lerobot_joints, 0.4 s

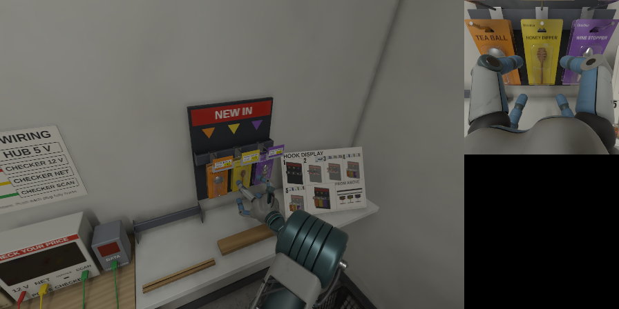R joints -74 115 40 114 -76 -21 74, 640 104 217, 91 40 -4, 26 -66 -71, 99, tips 0 -59 158, 58 0 157, 0 59 157, -58 0 157. Torso joints 581. Base. Camera 30 165 728, 87 1 -50, 1 -100 0
{"j1.pos": -74.1, "j2.pos": 115.0, "j3.pos": 40.2, "j4.pos": 113.6, "j5.pos": -75.8, "j6.pos": -21.3, "j7.pos": 74.5, "grip.pos": 61, "thumb_x.pos": 0.0, "thumb_y.pos": -58.7, "thumb_z.pos": 157.7, "index_x.pos": 58.3, "index_y.pos": 0.0, "index_z.pos": 157.1, "middle_x.pos": 0.0, "middle_y.pos": 58.8, "middle_z.pos": 156.9, "ring_x.pos": -58.2, "ring_y.pos": 0.0, "ring_z.pos": 157.0, "t1.pos": 580.7, "forward.pos": 0.0, "left.pos": 0.0, "turn_left.pos": 0.0}

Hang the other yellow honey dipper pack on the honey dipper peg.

{"j1.pos": -73.5, "j2.pos": 121.4, "j3.pos": 26.2, "j4.pos": 121.7, "j5.pos": -69.4, "j6.pos": -8.1, "j7.pos": 80.5, "grip.pos": 61, "thumb_x.pos": 0.0, "thumb_y.pos": -58.7, "thumb_z.pos": 157.8, "index_x.pos": 58.0, "index_y.pos": 0.0, "index_z.pos": 157.0, "middle_x.pos": 0.0, "middle_y.pos": 58.8, "middle_z.pos": 156.9, "ring_x.pos": -57.9, "ring_y.pos": 0.0, "ring_z.pos": 157.0, "t1.pos": 580.6, "forward.pos": 0.3, "left.pos": 0.0, "turn_left.pos": 0.0}
